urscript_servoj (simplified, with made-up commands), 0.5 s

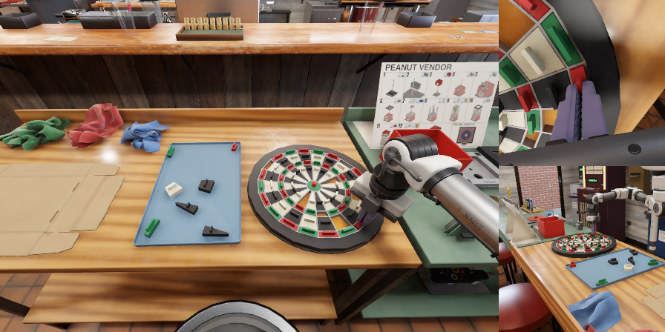R joints 110 98 -87 116 -82 89 66, 512 -347 40, 0 0 -100, -87 -49 0, 4. Torso joints 589. Base. Camera 251 -12 525, 71 -10 -69, -14 -99 0
servoj([1.9249, 1.7114, -1.5164, 2.0170, -1.4232, 1.5547, 1.1535])
rq_move(246)
set_torso([0.589])
set_base([0.000, 0.000, 0.0000])

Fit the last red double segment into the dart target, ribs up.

servoj([1.9229, 1.7066, -1.5278, 2.0182, -1.4323, 1.5492, 1.1549])
rq_move(214)
